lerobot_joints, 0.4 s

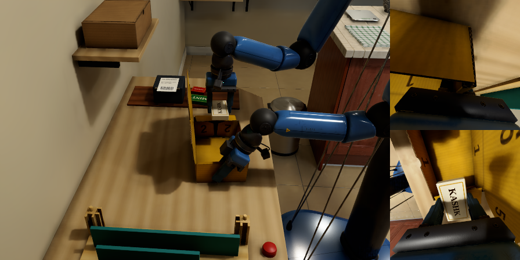R joints -16 22 91 0 -112 114, 541 -85 135, 1 0 -100, 99 -13 1, 55. L joints -12 6 87 -5 -60 7, 586 122 28, 55 -4 -84, 11 99 2, 14. Torso joints 831. Base. Camera 771 907 755, -12 -81 -57, -99 15 0
{"right_j1.pos": -15.9, "right_j2.pos": 22.0, "right_j3.pos": 90.9, "right_j4.pos": -0.1, "right_j5.pos": -112.2, "right_j6.pos": 113.7, "right_grip.pos": 59, "left_j1.pos": -12.2, "left_j2.pos": 6.2, "left_j3.pos": 87.0, "left_j4.pos": -4.9, "left_j5.pos": -60.4, "left_j6.pos": 6.8, "left_grip.pos": 15, "t1.pos": 830.9, "forward.pos": 0.0, "left.pos": 0.0, "turn_left.pos": 0.0}

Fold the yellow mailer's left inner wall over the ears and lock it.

{"right_j1.pos": -5.0, "right_j2.pos": 13.4, "right_j3.pos": 103.5, "right_j4.pos": -0.1, "right_j5.pos": -113.5, "right_j6.pos": 105.1, "right_grip.pos": 56, "left_j1.pos": -12.3, "left_j2.pos": 6.0, "left_j3.pos": 85.9, "left_j4.pos": -5.6, "left_j5.pos": -58.8, "left_j6.pos": 7.2, "left_grip.pos": 12, "t1.pos": 830.5, "forward.pos": 0.0, "left.pos": 0.1, "turn_left.pos": 0.0}
